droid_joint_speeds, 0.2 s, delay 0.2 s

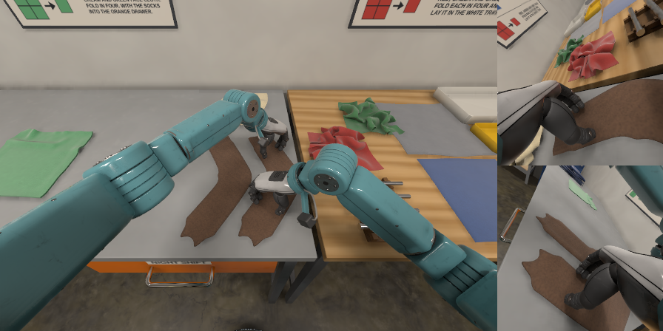R joints 42 26 -45 116 44 -79 3, 444 -48 846, 0 0 -100, 56 83 0, 46, tips 15 16 125, 21 77 125, 4 77 126. L joints 77 -8 -63 36 63 -53 -17, 639 -74 847, 0 0 -100, -61 79 0, 46, tips 15 -17 124, 21 -77 125, 4 -78 125. Torso joints 266. Base. Head 0 49. Camera 163 0 1318, 66 0 -75, 0 -100 0

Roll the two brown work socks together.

[-0.02, 0.00, -0.01, -0.05, -0.01, 0.05, -0.03, 0.52, 0.000, 0.000, 0.000, 0.000, 0.000, 0.000, 0.000, 0.000, 0.000, 0.01, -0.08, 0.00, -0.20, 0.08, 0.07, -0.14, 0.52, 0.000, 0.000, 0.000, 0.000, 0.000, 0.000, 0.000, 0.000, 0.000, 0.003, 0.000, 0.000, 0.00, 0.00, 0.00]
